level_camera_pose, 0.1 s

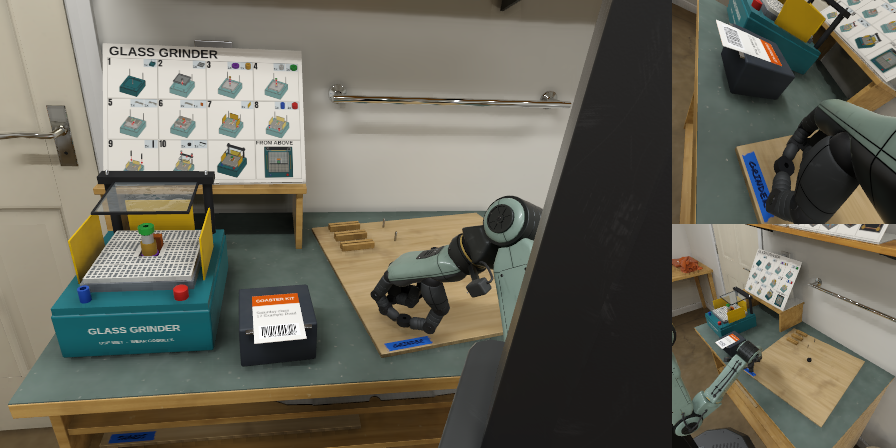R 141 477 595, -4 100 3, -84 -5 54, 8, tips 23 36 128, 24 74 131, 8 52 79, -13 50 71. Base. Camera 509, 2 44 90, 100 -5 0
R535619399496600503416495554008t500500500i500500500m500500500r500500500 B500500500

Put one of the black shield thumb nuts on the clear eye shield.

R532609400495600504415494552000t500508497i502491496m500500498r500501498
